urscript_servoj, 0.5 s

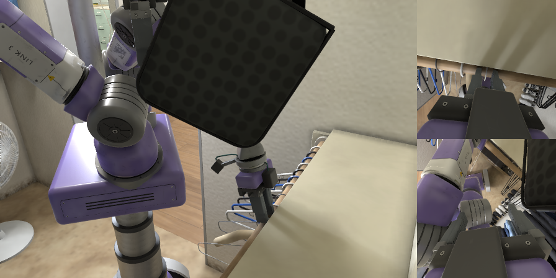R joints 11 -49 15 123 -9 105 -3, 93 -231 1335, 0 0 -100, 0 -100 0, 94. L joints -82 75 -38 100 -119 -26 143, 325 -244 941, 19 -20 -96, -71 -71 0, 23. Torso joints 329. Camera 86 -827 1458, 17 88 -45, 98 -21 -4
servoj([0.1882, -0.8529, 0.2554, 2.1407, -0.1638, 1.8278, -0.0598]) # right
rq_move(0) # right
servoj([-1.4325, 1.3101, -0.6550, 1.7436, -2.0743, -0.4545, 2.5013]) # left
rq_move(192) # left
set_torso([0.329])

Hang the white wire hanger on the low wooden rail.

servoj([-1.4317, 1.3108, -0.6550, 1.7427, -2.0742, -0.4550, 2.5012]) # left
rq_move(179) # left
